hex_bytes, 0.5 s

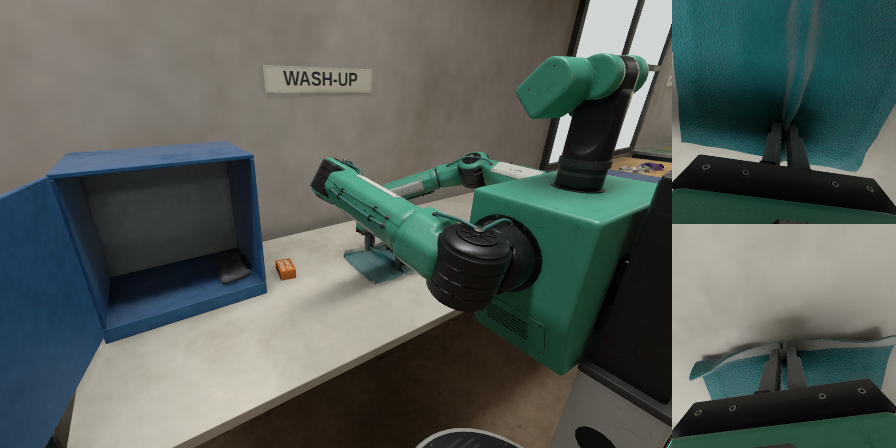R 135 588 1170, -1 100 0, 86 1 51, 9. L 232 588 1013, -1 100 1, 86 0 50, 9. Base. Camera 607, 0 38 92, 100 0 0

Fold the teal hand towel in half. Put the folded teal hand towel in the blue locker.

7FD8086D1800800800F5B7FC7FE6CF80A7F8801F5E800800800
